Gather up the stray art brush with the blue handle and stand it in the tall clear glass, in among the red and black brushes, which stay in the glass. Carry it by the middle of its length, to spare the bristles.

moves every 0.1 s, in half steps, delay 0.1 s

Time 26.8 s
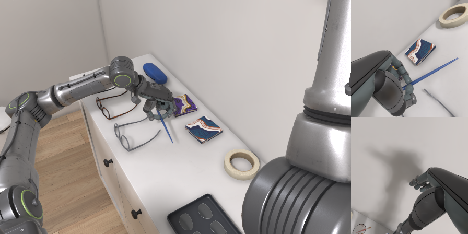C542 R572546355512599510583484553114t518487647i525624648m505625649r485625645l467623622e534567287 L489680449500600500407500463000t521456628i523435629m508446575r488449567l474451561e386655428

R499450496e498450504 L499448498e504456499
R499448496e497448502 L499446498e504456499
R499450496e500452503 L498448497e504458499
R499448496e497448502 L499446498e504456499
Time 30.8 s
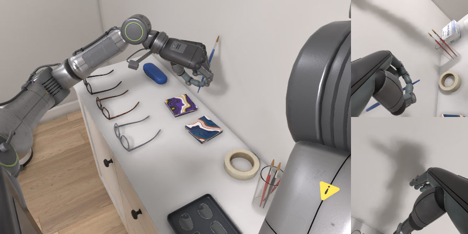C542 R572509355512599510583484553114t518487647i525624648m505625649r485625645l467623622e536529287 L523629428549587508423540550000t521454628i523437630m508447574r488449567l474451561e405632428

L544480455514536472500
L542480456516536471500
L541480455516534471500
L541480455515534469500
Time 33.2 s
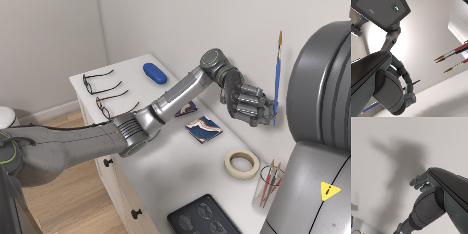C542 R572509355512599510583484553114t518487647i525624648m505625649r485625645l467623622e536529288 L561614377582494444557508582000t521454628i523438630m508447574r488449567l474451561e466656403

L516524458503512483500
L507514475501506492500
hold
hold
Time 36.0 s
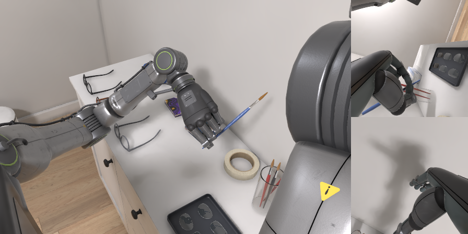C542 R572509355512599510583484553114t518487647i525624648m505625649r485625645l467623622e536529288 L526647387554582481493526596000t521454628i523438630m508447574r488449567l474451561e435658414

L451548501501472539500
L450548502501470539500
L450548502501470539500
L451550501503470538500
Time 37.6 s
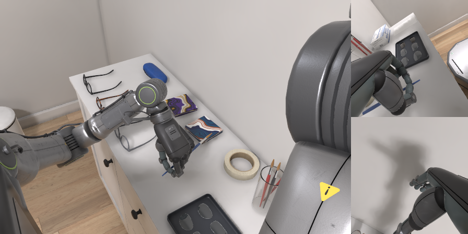C542 R572509355512599510583484553114t518487647i525624648m505625649r485625645l467623622e536529287 L498680389496600496435500576000t521454628i523438630m508447574r488449567l474451561e417671405

hold
hold
hold
L500512497498500501500
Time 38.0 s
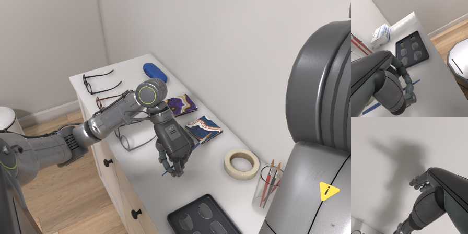C542 R572509355512599510583484553114t518487647i525624648m505625649r485625645l467623622e536529288 L498680389495600497435499576000t521454628i523438630m508447574r488449567l474451561e418671405

L500526497497500502500
L500538497492500506500
L500542497492500509500
L502542499492500509500
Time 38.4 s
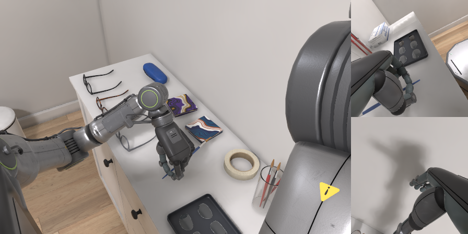C542 R572509355512599510583484553114t518487647i525624648m505625649r485625645l467623622e536529288 L498685389493600493435500576000t521454628i523438630m508447574r488449567l474451561e418673403

L499540498495500506500
L500534497
L498530497
L499522498
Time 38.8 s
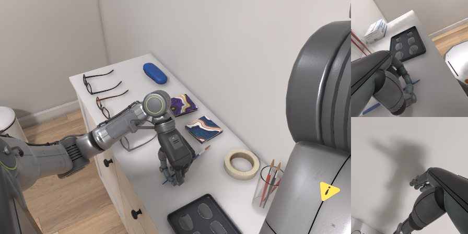C542 R572509355512599510583484553114t518487647i525624648m505625649r485625645l467623622e536529288 L498692389489599490435501576000t521454628i523438630m508447574r488449567l474451561e419677399

L499516498
hold
Lt500498499i500504497
Lt500499500i500501499
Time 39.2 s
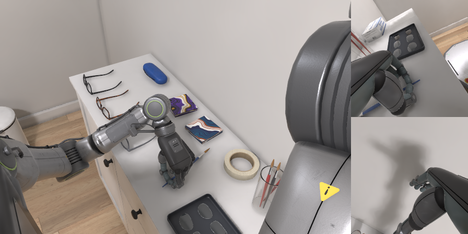C542 R572509355512599510583484553114t518487647i525624648m505625649r485625645l467623622e536529288 L498695389489599490435500576000t521454628i523438630m508447574r488449567l474451561e418679397

Lt500501500i500499500
hold
Lt500501500i500499500
Lt500504500i500495500m500501505r500502504l500502504
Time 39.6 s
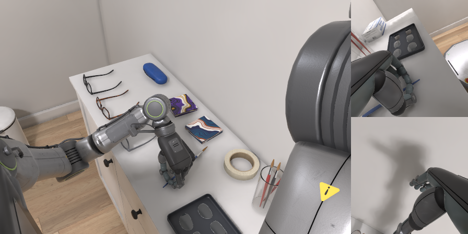C542 R572509355512599510583484553114t518487647i525624648m505625649r485625645l467623622e536529288 L498695389489599490435500576000t521455628i523437630m508447574r488449567l474451561e418679397

Lt500507500i499491500m500501507
Lm500500507r500503505l501503504
Lt500503500i499495500m500500507r500501506l501501505
Lm500501506
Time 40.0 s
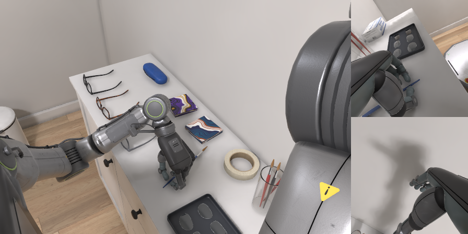C542 R572509355512599510583484553114t518487647i525624648m505625649r485625645l467623622e536529288 L498695389489599490435500576005t521461628i522429630m508447582r488452572l474454565e418679397

L500496497m500500503r500500505l501500504
L502486499t499503500i499496500m500500502
L504476502t500504500i499496500m500500502r500500502l500500502
L516470515503498498500r500500501
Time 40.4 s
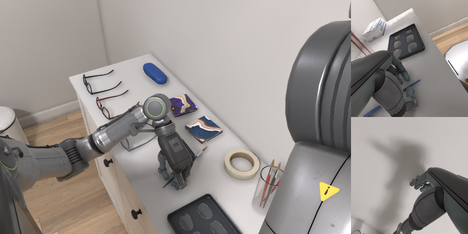C542 R572509355512599510583484553114t518487647i525624648m505625649r485625645l467623622e536529288 L498694389489599490435500576008t521463628i521425630m508448587r488452577l475454570e419679398

L530474530505498494500t500502500r500500501
L545482544508496491500
L554490552510494490500
L556494556510492490500
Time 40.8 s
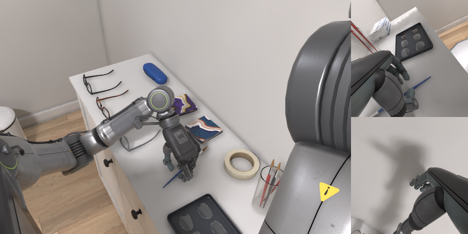C542 R572509355512599510583484553114t518487647i525624648m505625649r485625645l467623622e536529288 L504690395493599493433500575012t521465628i521423630m508448588r488452578l474454571e422675401

L555496554512494489500
L546496546510494490500
L537498537508496491500
L523498521
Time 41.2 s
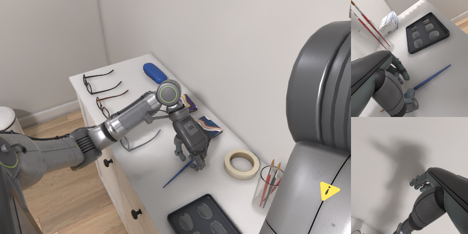C542 R572509355512599510583484553114t518487647i525624648m505625649r485625645l467623622e536529288 L514690405498600498431500572012t521465628i521423630m508448588r488452578l474454571e428672403

hold
hold
L499498498
hold
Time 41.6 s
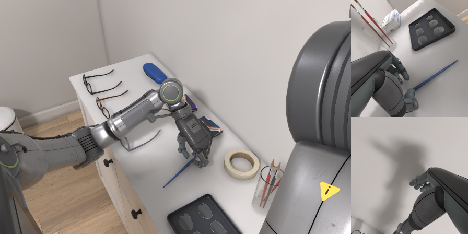C542 R572509355512599510583484553114t518487647i525624648m505625649r485625645l467623622e536529288 L516690407500600500430500572012t521465628i521423630m508448588r488452578l474454571e430671404

hold
L499500498500498500500
L497504500502496499500
L496506501502494499500
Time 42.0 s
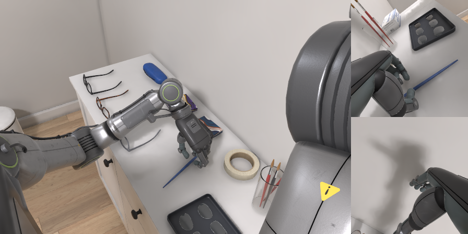C542 R572509355512599510583484553114t518487647i525624648m505625649r485625645l467623622e536529288 L516690407500600500430500571012t521465628i521423630m508448588r488452578l474454571e430672404

L496508501503494500500
L497506502501494502500
L497508502501494502500
L497508500
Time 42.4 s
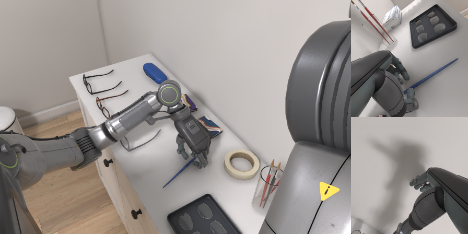C542 R572509355512599510583484553114t518487647i525624648m505625649r485625645l467623622e536529287 L515692408500600501427500569012t521465628i521423630m508448588r488452578l474454571e428672403

L499508498
L499508496
L499508498
L499510498
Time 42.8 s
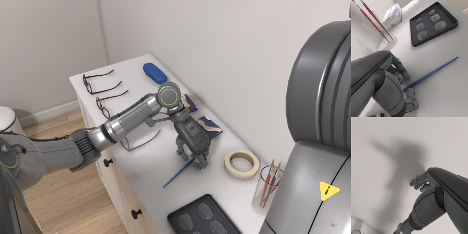C542 R572509355512599510583484553114t518487647i525624648m505625649r485625645l467623622e536529287 L515694408500600501426499568012t521465628i521423630m508448588r488452578l474454571e428673403

L499510498
L500510497
L499510498
L499498498i500499501
